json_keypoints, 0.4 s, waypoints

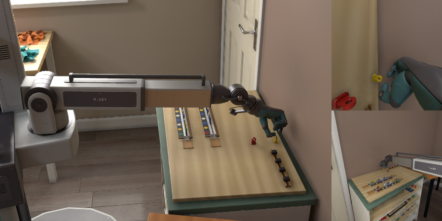R 868 -246 833, 20 -61 -77, 95 32 0, 5, tips 18 31 104, 18 65 105, 6 37 87, -8 31 78, -18 32 71. Base. Camera 72 -1527 1793, 23 84 -50, 96 -29 -3
{"arm": {"points": [843.6, -172.5, 924.9, 855.8, -249.5, 832.8, 879.6, -241.6, 832.8], "thumb": [17.6, 30.5, 104.1], "index": [18.1, 64.6, 105.2], "middle": [6.2, 36.6, 87.0], "ring": [-8.4, 31.3, 78.4], "little": [-18.4, 31.9, 70.7]}, "base": [0.0, 0.0, 0.000]}

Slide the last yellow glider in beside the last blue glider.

{"arm": {"points": [843.1, -174.3, 903.8, 859.3, -250.1, 811.6, 878.2, -243.4, 811.6], "thumb": [17.6, 35.5, 104.1], "index": [19.2, 58.6, 104.1], "middle": [6.1, 36.8, 86.6], "ring": [-9.2, 31.5, 78.0], "little": [-17.8, 32.5, 70.4]}, "base": [0.1, 0.0, 0.000]}
